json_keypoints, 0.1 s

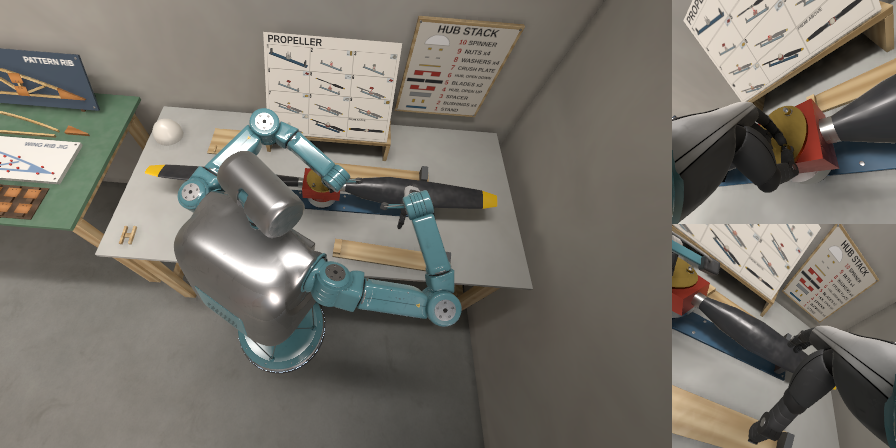R 450 -289 293, 0 0 -100, 97 26 0, 96, tips 15 -22 118, 21 115 118, 4 117 120. L 452 17 174, 0 1 -100, -58 -82 -1, 3, tips 18 -34 106, 18 -58 107, 7 -45 63. Base. Camera -155 -367 1199, 42 23 -88, 55 -83 4
{"right": {"points": [449.9, -289.5, 413.5, 394.1, -304.2, 293.4, 506.1, -274.1, 293.6], "thumb": [14.8, -22.4, 117.9], "index": [21.0, 115.5, 118.4], "middle": [4.0, 116.7, 119.6]}, "left": {"points": [451.7, 16.7, 294.1, 445.6, 8.1, 174.0, 458.7, 26.6, 174.1], "thumb": [17.8, -33.7, 106.1], "index": [18.4, -57.7, 107.4], "middle": [6.7, -45.0, 62.9]}, "base": [0.0, 0.0, 0.000]}

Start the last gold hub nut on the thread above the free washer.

{"right": {"points": [450.5, -289.6, 413.3, 394.6, -304.4, 293.2, 506.7, -274.3, 293.4], "thumb": [14.9, -22.6, 117.8]}, "left": {"points": [454.3, 17.6, 292.1, 446.0, 11.8, 172.1, 461.8, 24.0, 172.1], "thumb": [18.8, -41.7, 102.2], "index": [19.8, -49.6, 103.3]}, "base": [-0.2, 0.0, 0.000]}
